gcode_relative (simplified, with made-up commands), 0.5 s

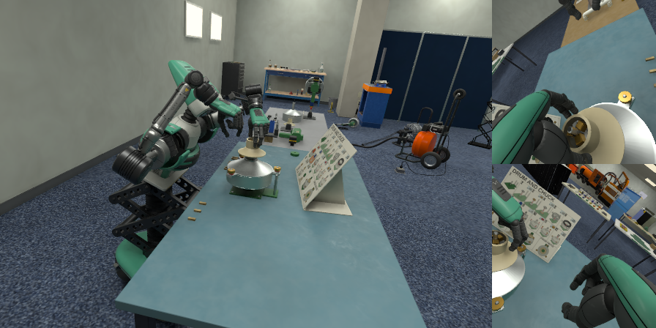R 420 -304 317, 13 12 -98, 97 19 16, 11, tips 15 28 124, 15 66 125, 6 43 74, -10 40 66, -21 39 60. L 463 -91 233, -1 0 -100, -51 86 1, 64, tips 15 -7 125, 24 -86 126, 7 -86 126, -10 -40 63, -21 -39 56. Base. Camera 651 -1261 598, -17 91 -37, 97 21 8

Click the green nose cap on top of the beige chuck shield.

T2 G91 G1 X-0.2 Y0.3 Z14.9
T2 M100 (ring) 0.1 0.2 1.2
T2 M100 (little) -0.4 0.2 1.1
